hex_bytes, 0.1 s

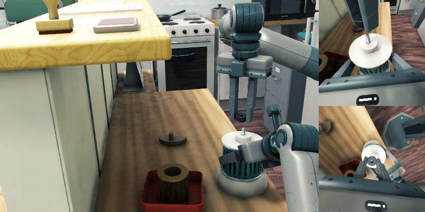R 207 353 804, 0 100 0, 81 0 -59, 33. L 210 476 799, -24 58 77, 95 0 30, 106. Camera 562, -2 36 93, 100 5 0

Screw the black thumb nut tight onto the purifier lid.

7F580E8178147F5781C83800800800800800800360
